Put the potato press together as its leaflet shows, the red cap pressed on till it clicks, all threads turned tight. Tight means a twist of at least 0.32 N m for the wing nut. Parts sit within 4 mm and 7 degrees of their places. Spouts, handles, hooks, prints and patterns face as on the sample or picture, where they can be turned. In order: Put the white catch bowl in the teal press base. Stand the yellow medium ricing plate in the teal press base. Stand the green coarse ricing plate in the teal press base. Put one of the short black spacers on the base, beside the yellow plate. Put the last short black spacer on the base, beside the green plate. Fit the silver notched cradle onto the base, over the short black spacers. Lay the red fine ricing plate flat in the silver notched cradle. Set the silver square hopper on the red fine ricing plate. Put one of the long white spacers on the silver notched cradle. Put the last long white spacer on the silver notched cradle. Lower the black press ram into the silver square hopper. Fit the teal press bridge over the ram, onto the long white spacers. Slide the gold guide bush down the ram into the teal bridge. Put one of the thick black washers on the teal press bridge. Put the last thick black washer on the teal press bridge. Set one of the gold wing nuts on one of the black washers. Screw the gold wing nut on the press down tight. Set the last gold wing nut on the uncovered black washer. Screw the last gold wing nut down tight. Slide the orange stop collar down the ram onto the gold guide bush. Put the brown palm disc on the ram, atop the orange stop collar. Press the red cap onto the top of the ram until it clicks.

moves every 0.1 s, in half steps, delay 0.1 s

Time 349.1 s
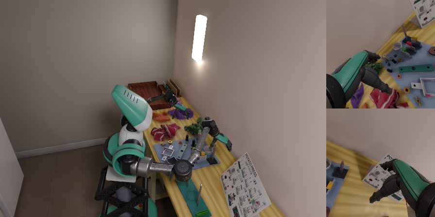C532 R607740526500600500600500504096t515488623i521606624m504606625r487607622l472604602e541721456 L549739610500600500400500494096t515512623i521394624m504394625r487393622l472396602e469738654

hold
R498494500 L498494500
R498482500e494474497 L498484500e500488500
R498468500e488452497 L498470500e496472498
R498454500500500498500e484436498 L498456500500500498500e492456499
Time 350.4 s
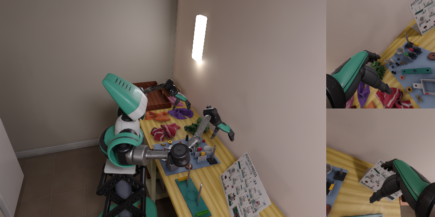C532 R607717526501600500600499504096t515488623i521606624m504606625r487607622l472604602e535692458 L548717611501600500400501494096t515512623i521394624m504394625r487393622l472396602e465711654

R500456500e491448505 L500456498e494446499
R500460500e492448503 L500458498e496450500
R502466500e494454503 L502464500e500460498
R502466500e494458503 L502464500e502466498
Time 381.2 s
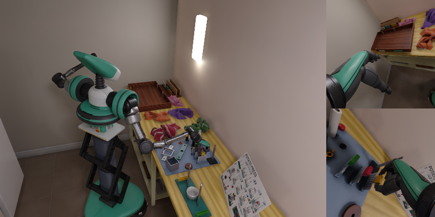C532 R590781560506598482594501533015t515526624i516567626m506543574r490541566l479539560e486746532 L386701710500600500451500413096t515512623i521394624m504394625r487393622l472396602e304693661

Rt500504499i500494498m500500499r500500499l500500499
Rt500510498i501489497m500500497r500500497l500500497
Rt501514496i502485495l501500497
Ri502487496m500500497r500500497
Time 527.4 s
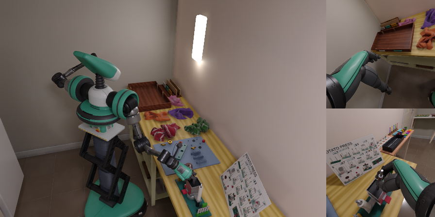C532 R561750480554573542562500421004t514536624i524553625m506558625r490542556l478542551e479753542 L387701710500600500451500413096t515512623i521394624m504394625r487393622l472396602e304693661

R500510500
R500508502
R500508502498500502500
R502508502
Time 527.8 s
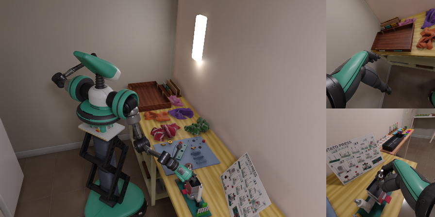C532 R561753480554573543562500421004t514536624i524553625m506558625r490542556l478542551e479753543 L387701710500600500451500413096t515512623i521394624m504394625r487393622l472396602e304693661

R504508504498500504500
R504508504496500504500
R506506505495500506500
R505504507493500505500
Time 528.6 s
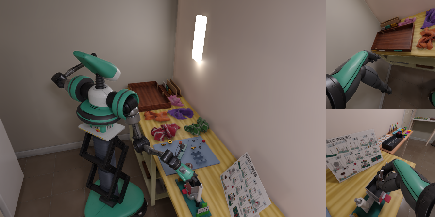C532 R564756482548580537562499421004t514536624i524553625m506558625r490542556l478542551e478754544 L387701710500600500451500413096t515512623i521394624m504394625r487393622l472396602e304693661

R507502509493502507500
R509504507493500507500
R507504507493500505500t501518493i498494498m500488494
R505502507496500504500
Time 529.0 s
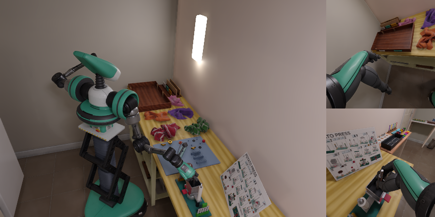C532 R565758484544584532561498421004t514536624i524553625m506558625r490542556l478542551e478754545 L387701710500600500451500413096t515512623i521394624m504394625r487393622l472396602e304693661

R504502504496500504500
hold
R500500500
R500500500
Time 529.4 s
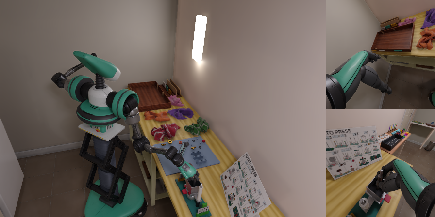C532 R566758485542586530561497421005t515536624i524553625m507558625r490542556l478542551e478754545 L387701710500600500451500413096t515512623i521394624m504394625r487393622l472396602e304693661

hold
Rt501516494m499490495
R500500500t500507498i499497499m500496498
Rt500499500i500501500m500501500
Rt500499500i500501500m500501500
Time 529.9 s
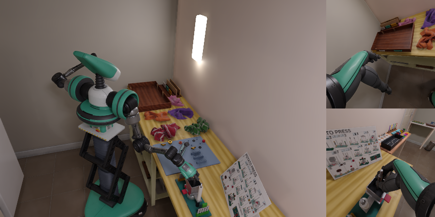C532 R566758485542586530561497421008t515535624i525555626m507560625r490542556l478542551e478754545 L386701710500600500451500413096t515512623i521394624m504394625r487393622l472396602e304693661

Rt500498500i500502500m500501500
Rt500498500i500502500m500502500
Rt500496500i500505500m500504500r500500501
Rt500493500i499511500m500507500r500498503l500500503
Rt500495500i499509500m500505500r500498506l501498505
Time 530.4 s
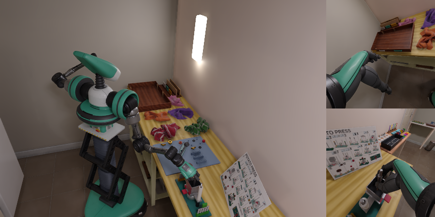C532 R566758485542586530561497421018t515530624i524561626m507564625r490542557l478542552e478754545 L386701710500600500451500413096t515512623i521394624m504394625r487393622l472396602e304693661

R500500500m500502500r500499504l501497504
Rr500500502l500498504
Rr500500502l500499503
Rl500500502
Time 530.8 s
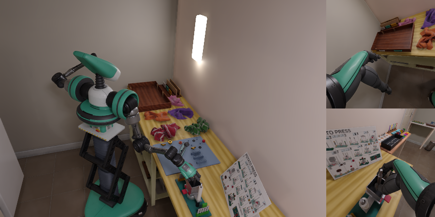C532 R566759485542586530561497421024t515527624i524567626m507567625r490541562l478539557e478754545 L386701710500600500451500413096t515512623i521394624m504394625r487393622l472396602e304693661

Rr500500502l501500502
Rr500500502
R500498500r500500502
R500478500r500500502
R500452500
R500428504
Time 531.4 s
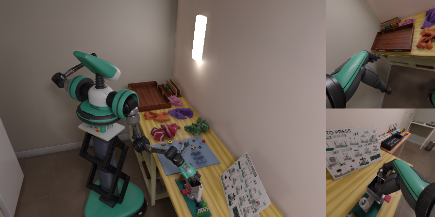C532 R566755484542586530561497421024t515527624i524567626m507567625r490540566l479539560e479753544 L386701710500600500451500413096t515512623i521394624m504394625r487393622l472396602e304693661

R499412510500498502500t500498500i500501500m500502500
R496420536497494506500t500493500i500507500m500507500
R494444566493490507500t500488500i500512500m500512500
R494484588491486509500t500488500i500512500m500511500
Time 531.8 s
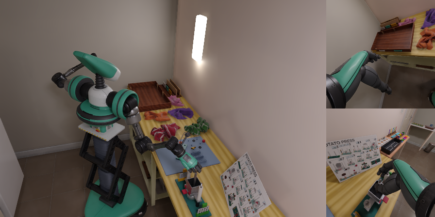C532 R565739490539587529563497423033t515523624i524571626m507571625r490540566l479539560e483751541 L386701709500600500451500413096t515512623i521394624m504394625r487393622l472396602e304693661

R493520596491484511500
R493542598493486511500
R493548596493486509500e449520536
R493550596493484509500
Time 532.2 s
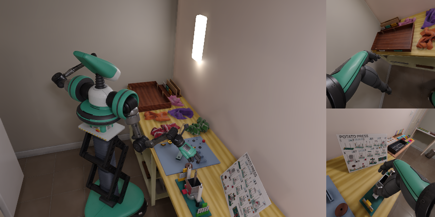C532 R563744510530592526571497430052t515513624i524581626m507580625r490540566l479539560e474756549 L386701710500600500451500413096t515512623i521394624m504394625r487393622l472396602e304693661

R493548594491484511500
R493548594491486511500
R493548596491486509500
R493548596491486507500e454506519
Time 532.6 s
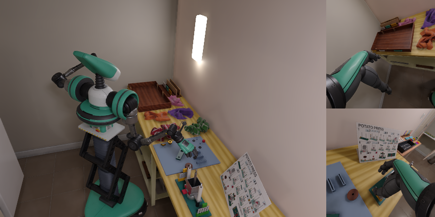C532 R561755530520595522578498438053t515513624i524581626m507580625r490540566l479539560e464758557 L386701710500600500451500413096t515512623i521394624m504394625r487393622l472396602e304692661

R495548596491486509500e454502481
R493546596489484509500e462498449
R493546594489484507500e475492437
R493548594491486507500e493490435
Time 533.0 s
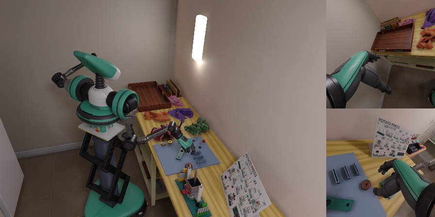C532 R559765551512598516585498447053t515513624i524581626m507580625r490540566l479539560e456758549 L386701710500600500451500413096t515512623i521394624m504394625r487393622l472396602e304693661

R495548596491486507500e515486437
R495550598491486507500e533484443
R495550598491486507500e550482449
R494554590491486507500e554486468
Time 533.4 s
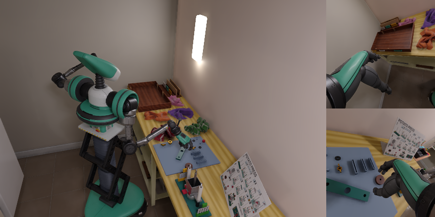C532 R557774569507599509589498455053t515513624i524581626m507580625r490540566l479539560e459756539 L386701710500600500451500413096t515512623i521394624m504394625r487393622l472396602e304692661

R493560580491488507500e540496501
R495564564493490505500e522504521
R497562546496492504500e508504521
R497556524
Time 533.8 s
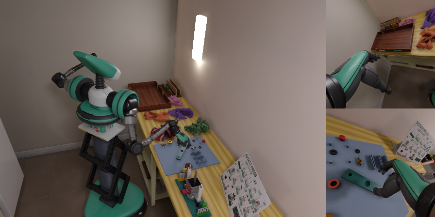C532 R556787585501600502593500462053t515513624i524581626m507580625r490540566l479539560e467754538 L387701710500600500451500413096t515512623i521394624m504394625r487393622l472396602e304693661

R499544508
R500528500
R500510500
R500500500500500502500
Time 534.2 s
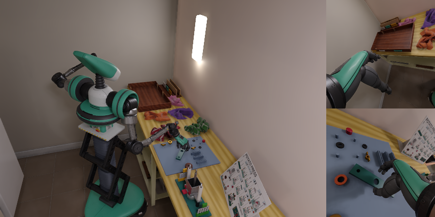C532 R555797588501600502593500464053t515513624i524581626m507580625r490540566l479539560e467755540 L386701710500600500451500413096t515512623i521394624m504394625r487393622l472396602e304692661

hold
R500498500500500500500
hold
hold
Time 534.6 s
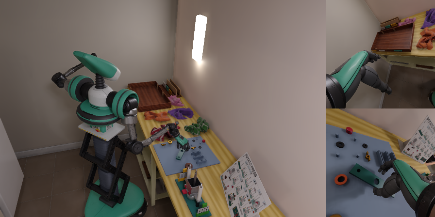C532 R555797589500600501593500464053t515513624i524581626m507580625r490540566l479539560e467755540 L386701710500600500451500413096t515512623i521394624m504394625r487393622l472396602e304692661

R498514498
R496526496
R496528496498500502500
R498522498
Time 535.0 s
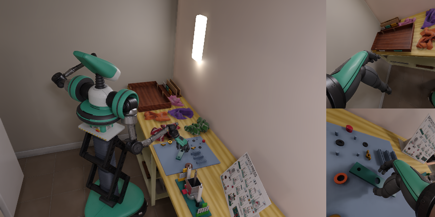C532 R555801588500600501593501464053t515513624i524581626m507580625r490540566l479539560e466755540 L386701710500600500451500413096t515512623i521394624m504394625r487393622l472396602e304692661

R500512500
hold
hold
Rt500504500i500497500m500497500
Rt500506500i500495500m500495500
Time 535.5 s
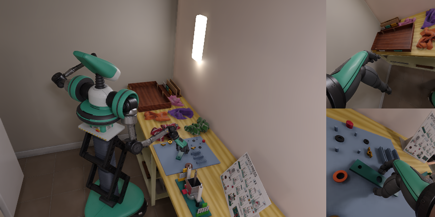C532 R555803588500600501593501464053t515513624i523581626m507580625r490540566l479539560e466755540 L386701710500600500451500413096t515512623i521394624m504394625r487393622l472396602e304692661

Ri500495500m500495500
Rt500504500i500495500m500495500
Rt500504500i500494500m500495500
Ri500494500m500495500
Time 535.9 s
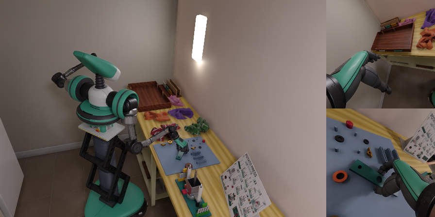C532 R555803588500600501593501464041t515519624i524576626m507574625r490540566l479539560e466755540 L386701710500600500451500413096t515512623i521394624m504394625r487393622l472396602e304692661

Rt500504500i500493500m500499500
Rt500499500i500493500
Ri500492499
Rt500505499i500495499m499496499
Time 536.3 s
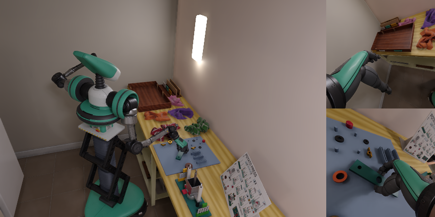C532 R555803588500600501593500464037t515519624i524571626m507572626r490540566l479539560e466755540 L386701710500600500451500413096t515512623i521394624m504394625r487393622l472396602e304692661

Rt501516497i499493498m499493498r500500498l500500498
Rt502524494i498489497m499490497r500500497
Rt502524494i498488497m500490497r500500497l501500497
Ri498487496m500489496r500500497
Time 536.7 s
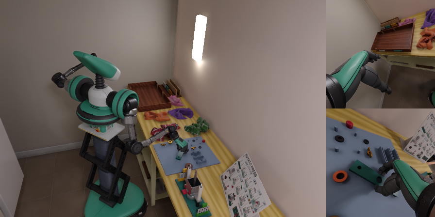C532 R555803588500600501593501464033t515522624i524570626m506570625r490540563l479539557e466755540 L386701710500600500451500413096t515512623i521394624m504394625r487393622l472396602e304692661

Rr500500497l501501497
Rr500500497
Rt502523494i499487497r500500497l500500498
R500496500r500501497l500500498
R500474500
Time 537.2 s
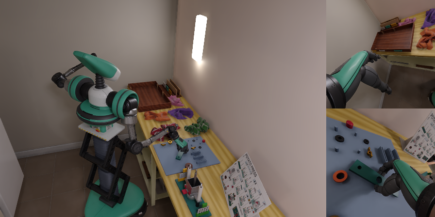C532 R555803588499600501593501464033t515522624i524570625m506570625r490540560l479540554e466755540 L386701710500600500451500413096t515512623i521394624m504394625r487393622l472396602e304692661

R502446500
R502418498r499501498l500501498e515496492
R501402494e519494488
R501400474500496500500
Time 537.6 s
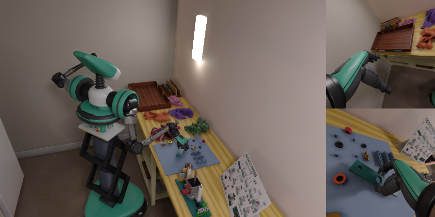C532 R555790588500600501593501464033t515522624i524570626m506570625r490542557l479541552e468755538 L387701710500600500451500413096t515512623i521394624m504394625r487393622l472396602e304692661

R506406452500490500500r500502499l500501499
R506420428500486500500
R508434412500482500500
R509444404500480500500
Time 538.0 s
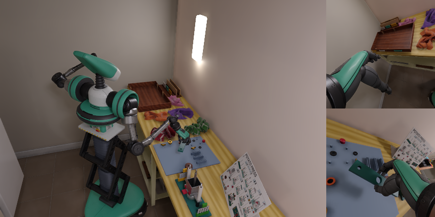C532 R555774578500600501595501470033t515522624i524570626m506570625r490543556l478542551e469752533 L387701710500600500451500413096t515512623i521394624m504394625r487393622l472396602e304692661

R509446404500480500500
R509448404500482500500
R511448403500482500500
R509448402498480500500e491472457
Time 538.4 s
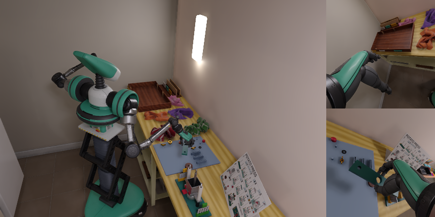C532 R558761555499600502599501486033t515522624i524570626m506570625r490543556l478542550e464746520 L386701710500600500451500413096t515512623i521394624m504394625r487393622l472396602e304692661

R509448402498480500500e495470457
R509448402500482500500
R509446404500482500500
R509446404500480500500
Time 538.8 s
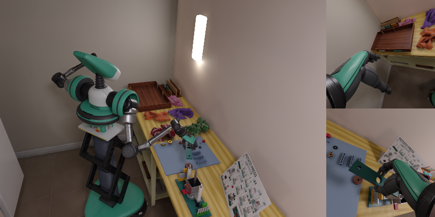C532 R559751537499600501600501499033t515522624i524570626m506570625r490543556l478542550e463742514 L387701710500600500451500413096t515512623i521394624m504394625r487393622l472396602e304692661

R509448404500480500500
R509448402500482500500
R511448403498482500500
R509448402498482500500
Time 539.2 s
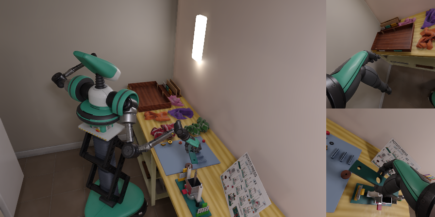C532 R562739514499600502599501515033t515522624i524570626m506570625r490543556l478542550e468734506 L387701710500600500451500413096t515512623i521394624m504394625r487393622l472396602e304692661

R509450404500480500500
R509462402500480500500
R511482407498482498500
R506516428498486498500
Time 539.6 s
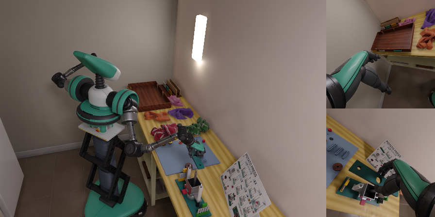C532 R564730493499600502596500530033t515522624i524570626m506570625r490543556l478542550e474725501 L387701710500600500451500413096t515512623i521394624m504394625r487393622l472396602e304692661

R503544456498492500500
R500552480
R501544494500498500500t503524494
R500524500
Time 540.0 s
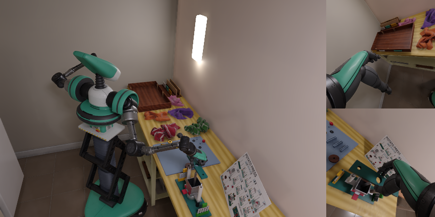C532 R565739484499600502594500535033t515522624i524570626m506570625r490543556l478542550e473726501 L387701709500600500451500413096t515512623i521394624m504394625r487393622l472396602e304692661

hold
R500500502
hold
hold
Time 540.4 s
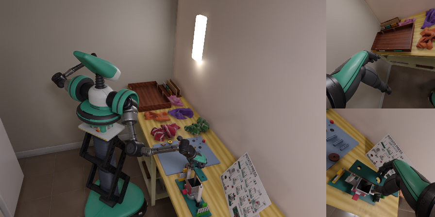C532 R565741484500600502594500535033t515522624i524570626m506570625r490543556l478542550e473726501 L387701710500600500451500413096t515512623i521394624m504394625r487393622l472396602e304692661

hold
R500506500498502502500
R502514500496502504500
R502524502
R502530502
